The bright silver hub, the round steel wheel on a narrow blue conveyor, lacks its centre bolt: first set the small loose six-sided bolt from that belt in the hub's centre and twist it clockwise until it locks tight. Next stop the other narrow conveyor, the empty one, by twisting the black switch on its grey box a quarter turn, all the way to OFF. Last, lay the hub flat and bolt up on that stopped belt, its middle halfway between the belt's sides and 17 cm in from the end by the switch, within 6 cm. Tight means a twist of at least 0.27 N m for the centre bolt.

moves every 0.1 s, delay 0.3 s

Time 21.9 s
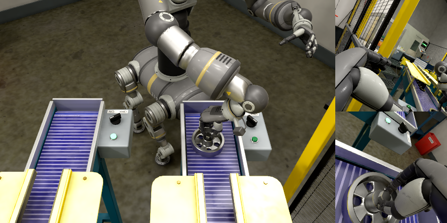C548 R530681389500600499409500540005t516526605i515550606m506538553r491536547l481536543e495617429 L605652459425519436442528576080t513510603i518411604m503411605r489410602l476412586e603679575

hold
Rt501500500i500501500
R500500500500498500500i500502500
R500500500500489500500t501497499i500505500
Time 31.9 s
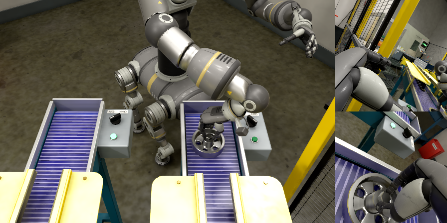C548 R530680388500600500404500529011t516522604i513553605m506537552r492536547l482535542e495618429 L605652459425519436442528576080t513510603i518411604m503411605r489410602l476412586e603679575

R500500500500446500500t499501500m499500505r500501503l501498503e466485497
R500500499500447500500m499501503r500500502l501499502
R500500500500447500500m500500502
R500500500500447499500m500500502l500500501e459490504
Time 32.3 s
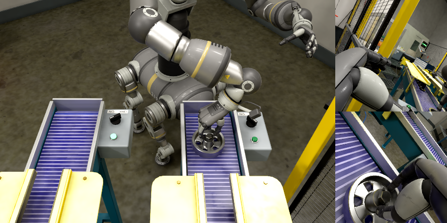C548 R530680388500600500414500449017t513519605i512560606m506536560r492535552l482533547e481611427 L605652459425519436442528576080t513510603i518411604m503411605r489410602l476412586e603679575

R500500500501446499500m500500501r500499501l500500501
R500500500501446500500e458494509
R499500500500447500500
R500500499500448499500r500500501l500501501e467496510
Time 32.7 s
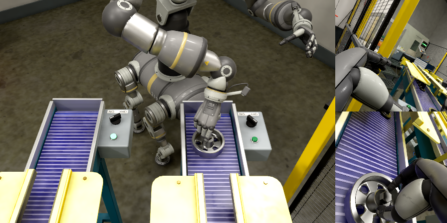C548 R530680388500600500478500403016t513519605i512560606m505536562r492534554l482532549e463607429 L605652459425519436442528576080t513510603i518411604m503411605r489410602l476412586e603679575

R500500499500450499500e478491508
R500500499500459500500
R499499499500469500500
R499500499501474500500
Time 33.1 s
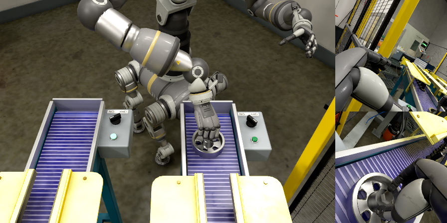C548 R530681388500600500554500416016t513519605i512560606m505536562r492534555l482533550e450604432 L605652459425519436442528576080t513510603i518411604m503411605r489410602l476412586e603679575

R500500498500475499500
R501500498500475500500
R500500499500475500500e497518500
R500500500500474500500e497526501
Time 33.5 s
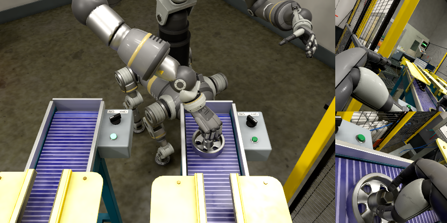C548 R530680388500600500584500446016t513519605i512560606m505536562r492534555l482533550e448603433 L605652459425519436442528576080t513510603i518411604m503411605r489410602l476412586e603679575

R499501500500473500500e501526500
R501499500500468500500e508526499
R501500500500460500500e518529496
R500501499500454500500
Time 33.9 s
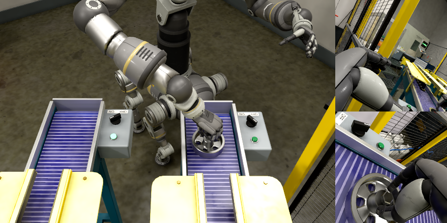C548 R530680387500600500598500482016t513519605i512560606m505536562r492534555l482533550e448612433 L605652459426519436442528576080t513510603i518411604m503411605r489410602l476412586e603679575

R500500500500449500500
R501499500500447499500
R501500500500446500500
R500501500499445501500e569497496
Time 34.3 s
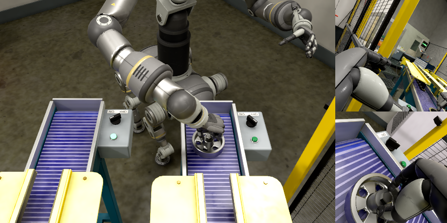C548 R530681387499600500593500537016t513519605i512560606m505536562r492534555l482533550e456620431 L605652459425519436442528576080t513510603i518411604m503411605r489410602l476412586e603679575

R500499500499445501500
R500498499499449501500
R500499499499459501500
R500499498499472501500
